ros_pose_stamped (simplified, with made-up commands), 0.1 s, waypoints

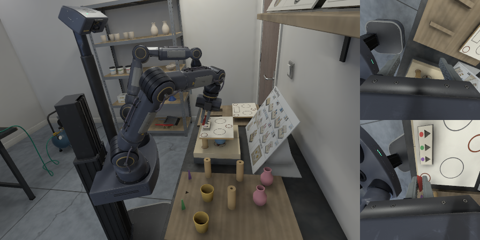R 435 -80 201, -25 8 -97, 91 -33 -26, 11. L 489 255 237, -1 -10 -99, 100 -4 0, 90. Base. Camera 249 -915 644, 7 89 -45, 98 -14 -12
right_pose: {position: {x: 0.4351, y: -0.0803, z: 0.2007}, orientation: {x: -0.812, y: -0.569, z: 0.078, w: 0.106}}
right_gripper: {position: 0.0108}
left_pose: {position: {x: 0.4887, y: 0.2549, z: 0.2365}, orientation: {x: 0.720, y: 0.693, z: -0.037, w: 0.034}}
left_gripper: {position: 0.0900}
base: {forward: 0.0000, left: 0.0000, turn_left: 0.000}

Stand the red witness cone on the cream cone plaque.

right_pose: {position: {x: 0.4653, y: -0.0288, z: 0.2068}, orientation: {x: -0.813, y: -0.567, z: 0.078, w: 0.110}}
right_gripper: {position: 0.0003}
left_pose: {position: {x: 0.4886, y: 0.2545, z: 0.2366}, orientation: {x: 0.723, y: 0.689, z: -0.037, w: 0.034}}
base: {forward: 0.0001, left: 0.0000, turn_left: 0.000}
